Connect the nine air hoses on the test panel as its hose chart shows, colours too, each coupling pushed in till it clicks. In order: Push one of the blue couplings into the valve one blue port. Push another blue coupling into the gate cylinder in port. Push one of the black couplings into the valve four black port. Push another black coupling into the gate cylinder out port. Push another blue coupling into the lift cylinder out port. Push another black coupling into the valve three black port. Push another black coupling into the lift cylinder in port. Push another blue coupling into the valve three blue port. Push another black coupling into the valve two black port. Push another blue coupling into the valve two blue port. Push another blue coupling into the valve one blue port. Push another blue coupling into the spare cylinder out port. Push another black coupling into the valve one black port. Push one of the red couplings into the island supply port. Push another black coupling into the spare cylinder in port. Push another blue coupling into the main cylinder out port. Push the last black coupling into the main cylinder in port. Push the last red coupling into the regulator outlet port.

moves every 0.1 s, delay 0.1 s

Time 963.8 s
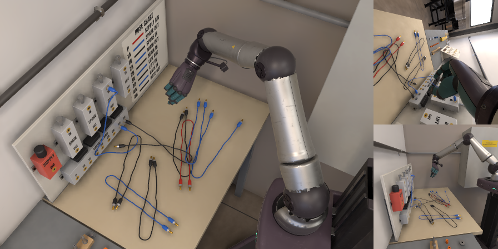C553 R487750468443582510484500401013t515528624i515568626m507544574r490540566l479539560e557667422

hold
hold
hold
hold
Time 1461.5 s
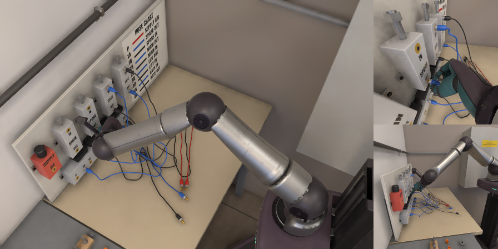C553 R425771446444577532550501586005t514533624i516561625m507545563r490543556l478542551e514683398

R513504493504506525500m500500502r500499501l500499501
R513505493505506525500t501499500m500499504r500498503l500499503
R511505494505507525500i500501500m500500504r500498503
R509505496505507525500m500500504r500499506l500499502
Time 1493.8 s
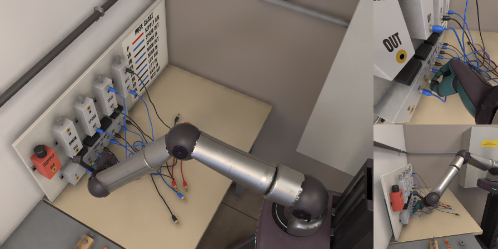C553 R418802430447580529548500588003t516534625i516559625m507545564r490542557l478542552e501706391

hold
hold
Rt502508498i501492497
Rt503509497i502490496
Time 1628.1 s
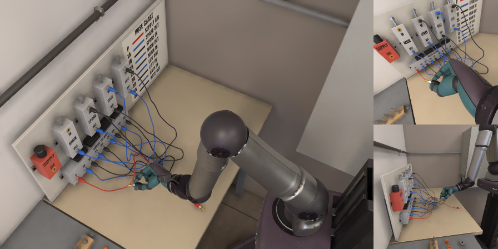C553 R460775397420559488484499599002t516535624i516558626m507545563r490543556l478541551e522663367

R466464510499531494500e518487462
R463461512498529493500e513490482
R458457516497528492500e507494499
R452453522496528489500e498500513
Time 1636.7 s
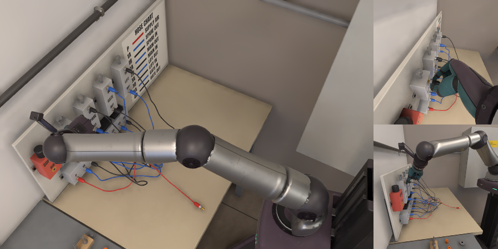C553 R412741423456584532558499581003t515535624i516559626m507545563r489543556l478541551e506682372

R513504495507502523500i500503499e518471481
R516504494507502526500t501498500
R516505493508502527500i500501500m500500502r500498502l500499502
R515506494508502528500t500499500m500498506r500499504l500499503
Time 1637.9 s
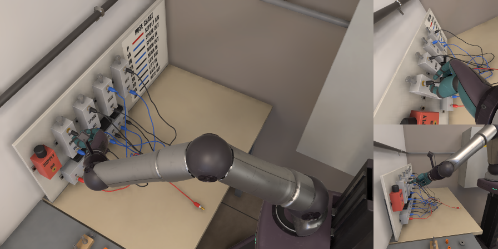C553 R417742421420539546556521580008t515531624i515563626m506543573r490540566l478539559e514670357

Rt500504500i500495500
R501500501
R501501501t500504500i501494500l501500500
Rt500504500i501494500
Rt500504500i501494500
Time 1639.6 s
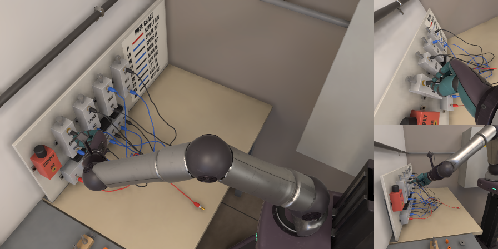C553 R416743421421539546557521580000t514537624i516554626m506544567r490541559l479540553e513671358

R490498506m500500497r500501498l500501499
R489498507
R489498507
R492499505t503517494m500501499r500501499l500501499
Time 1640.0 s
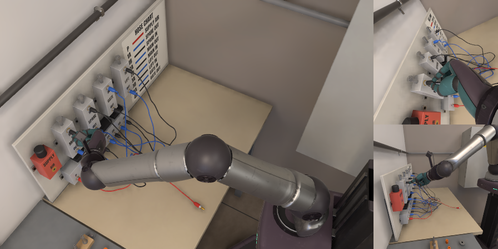C553 R415742421421539547557521580000t514538624i516555626m506544563r490542557l478541552e513672358

hold
hold
hold
R497499503
R502500501t503510497i503487495m500500502r500500502l500499501
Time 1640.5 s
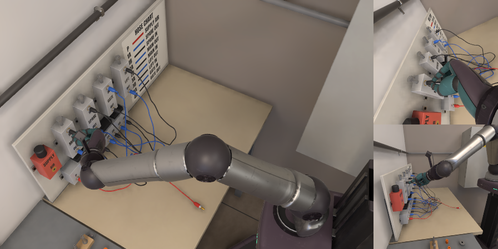C553 R415742422421539547557521579000t513538624i516555626m506545563r490542556l478542551e512672359

R503500500t502499499i500500498m500499504r500498506l501498505
R505498499502499499500t501491500i499509499m500499509l501497506
R511493492510499494500t501490501i498511500m500499505r500499507l501498506e503498484
R522487484517497488500t500490501i498511500l500499504e507495475
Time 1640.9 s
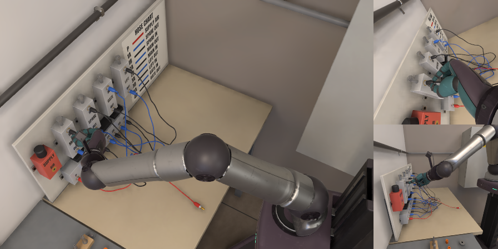C553 R415742421421539546556520580004t515533624i516560625m507544569r490541562l479539556e513671358

R538484471515493487500t500496500i499504500m500500502r500500502l500500502
R552486463509488488500r500500502l500500502
R562495459502483491500t500501500
R567507458499478492500m500500502
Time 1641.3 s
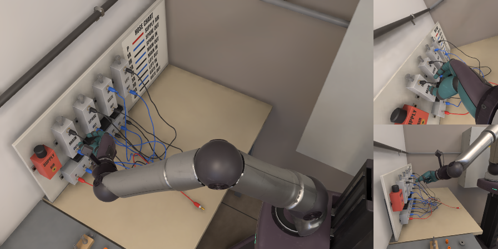C553 R426738413422542546551501586013t515527624i515567625m507544572r490540565l478539559e519666351

R566520461498474494500
R563529465498471494500m500500502
R559534471498469495500
R554536476498468495500
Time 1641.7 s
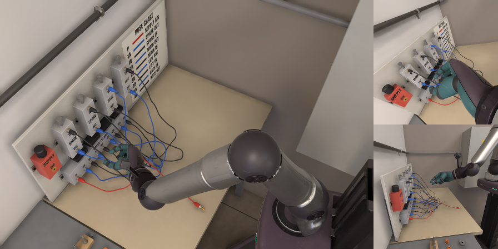C553 R445744400415548523526499597012t515528624i515566625m507543574r490541566l478539560e535654349

R549536480499467495500
R544534484499467496500
R540532487499467496500
R536530489499467497500
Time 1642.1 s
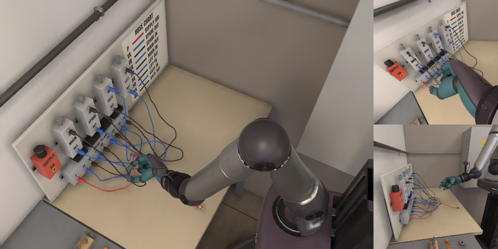C553 R460755394415552494492498600012t515528624i515566625m507543574r490541566l478539560e539651353

R533529491499466497500
R531528493500466497500
R529526494500466497500
R528525496501466497500
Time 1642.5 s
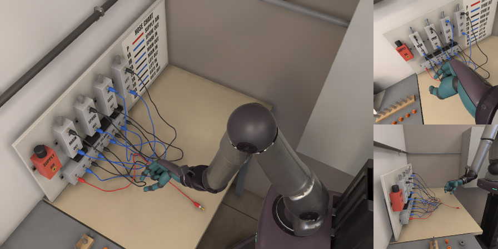C553 R470764390424555466459499591012t515528624i515566625m507543574r490541566l478539560e535653364

R527523498501467497500e480520542
R526523500502467497500e481522539
R525522501502467497500e482523536
R524522501503467498500
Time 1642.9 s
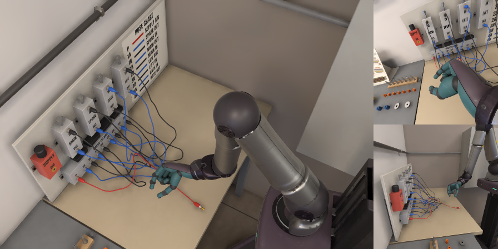C553 R478771388441558444431500572012t515528624i515566625m507543574r490541566l478539560e529658377

R523521502503467498500
R523521502503467498500
R522520503504467498500
R522520503504467498500
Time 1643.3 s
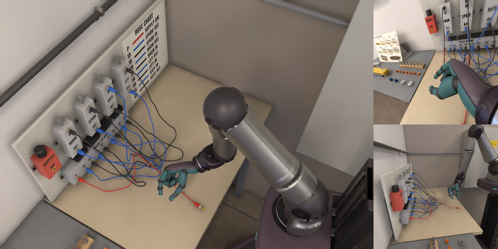C553 R486778388465561429410500544012t515528624i515566625m507543574r490541566l478539560e523665387

R522519504505467499500
R521519504505467499500
R521519504505467499500
R520519504505467500500
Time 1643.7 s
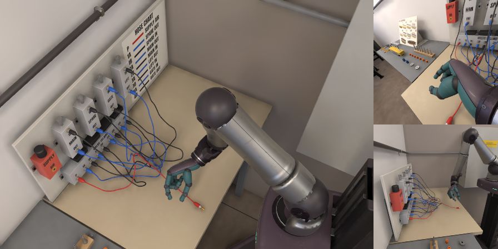C553 R493784389492566425401499511012t515528624i515566625m507543574r490541566l478539560e519672393

R520519504505468500500
R520519505506468501500
R519519506506468501500
R519519506506468502500
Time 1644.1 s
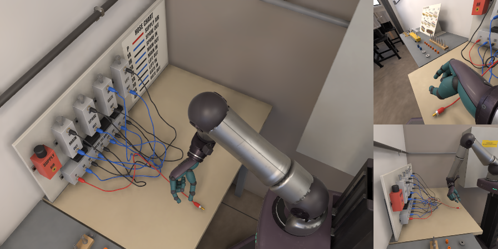C553 R500791391517570430403500477012t515528624i515566625m507543574r490541566l478539560e515679395

R518520507506468503500
R518521508506468503500
R517522510506470504500
R515522510505473504500
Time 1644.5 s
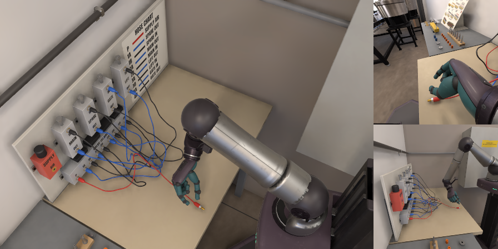C553 R506797394536575444416500445012t515528624i515566625m507543574r490541566l478539560e511685395

R511522509504479503500
R508520507503484503500
R505514504
R503508502502495501500
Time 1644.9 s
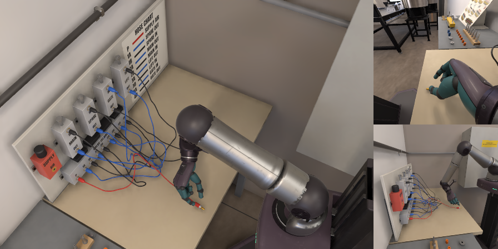C553 R510804397545578456431500428012t515528624i515566625m507543574r490541566l478539560e507691395

hold
hold
hold
R501500500500500500500
R501501500
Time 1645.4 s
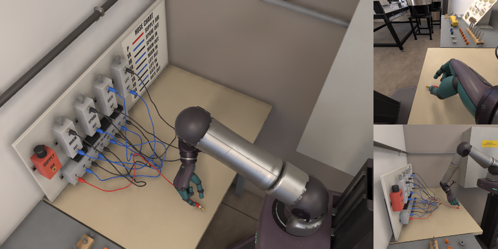C553 R510805397546579459433500426012t515528624i515566625m507543574r490541566l478539560e507693394

R501508499500498500500
R502517498500496500500
R502524498500495500500
R502526498500495500500
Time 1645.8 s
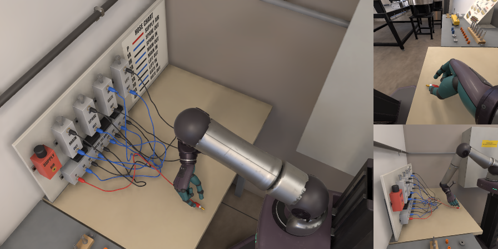C553 R510808397547579460434500425012t515528624i515566625m507543574r490541566l478539560e506695395

R501521499
R501514499
hold
R501503500
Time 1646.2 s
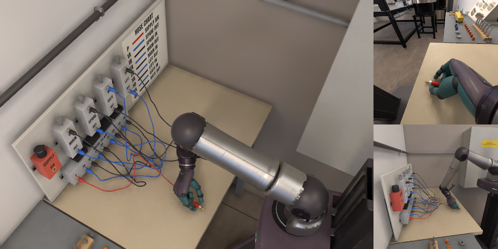C553 R510815397548579461437500422012t515528624i515566625m507543574r490541566l478539560e504701396

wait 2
Rt500503500i501498500l500500499
Rt500508498i501493498m500500498r500500498l501501498
Rt501513497i502488497m500500497r500500497l501500497
Rt500512497i501489497m500500497l501500497
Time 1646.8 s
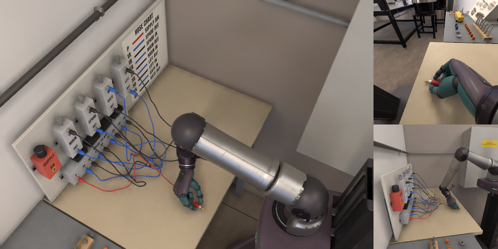C553 R510815397548579462437500422005t516532623i516562624m507543573r490541565l479539559e504701396

Rt500506498i501494499m500500497r500500497l501500497
Rt499501500i500499500m500500497r500500497
Rt499500500i500500501m500500497l500500498
Rt500502500i500499500m500500497r500500497l500500498
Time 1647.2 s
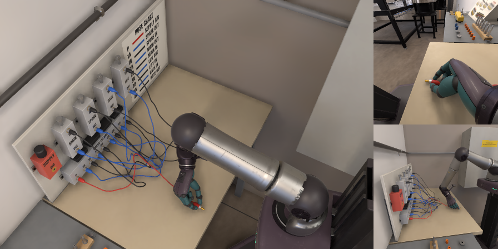C553 R510815397548579461437500422002t516535623i516560624m507544569r491540561l480539555e504701396

Ri500498500m500500497l500501498
Ri500497499m500501498r499501498
Rt499503499l500501499
Rt500504499i501495499
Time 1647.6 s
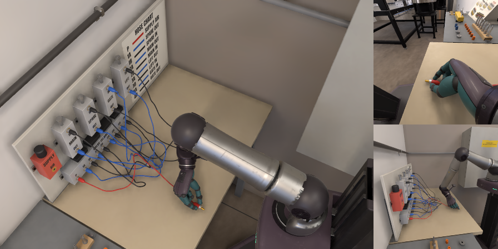C553 R510815397548579461437500422002t516535623i516560625m507544566r490541559l479540553e504701396

Rt499503499i500497499m500500499r500501499l500501499
hold
Rt500504499i501496499
Rt500506499i501494499r500501499
Rt500507498i501493498m500500499
Rt500510497i501490497r500501498l500500499
Rt501512496i502488496m500501499
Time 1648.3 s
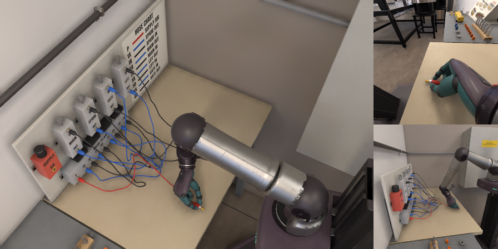C553 R510815397548579461437500422002t516535624i516559625m507544564r490542557l478541552e504701396

hold
Rt501513496i502487496
Rm499500499
Ri502487495
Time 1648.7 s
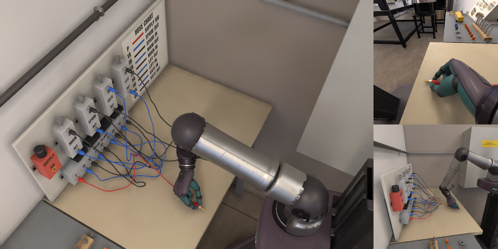C553 R510815397548579461437500422001t516536623i516559625m507545563r490543556l478541551e504701396

hold
hold
R503500500499503501500
R505499501499507502500
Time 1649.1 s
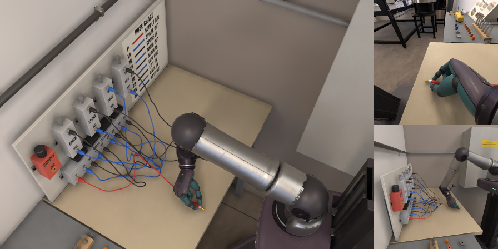C553 R510815397548579461437500422001t516536624i517558625m506545563r490543556l478541551e504701396

R509498501498513503500
R512497502497518504500
R515496502497522505500t500509497i500492497
R516496502497523506500t500505499i500496499
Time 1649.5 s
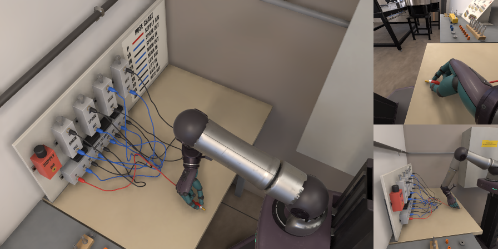C553 R512815397542579455429497429001t516536624i517558625m506545563r490543556l478541551e506700400

R517497502497524506500m500500501
R518498501497524505500r500500501
R519498502497524505500l500500501
R521498502497523505500
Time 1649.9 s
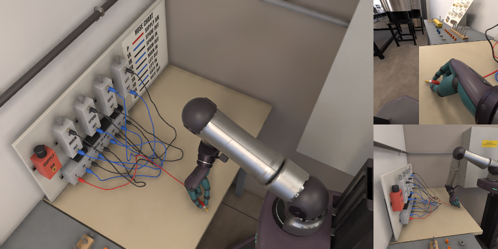C553 R516814397524579444414491449002t515535624i516559625m506545563r490543556l478541551e511699408

R522499502496523506500
R523500501496523506500
R523500500497522505500
R522500500497520504500
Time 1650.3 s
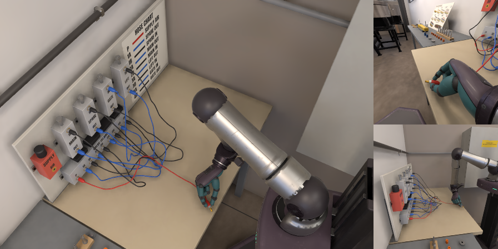C553 R522814398505578437405484472002t515535624i516559625m506545563r490543557l478541552e518700418

R520500500498516503500
R517500500499511503500
R512500500
R507500500
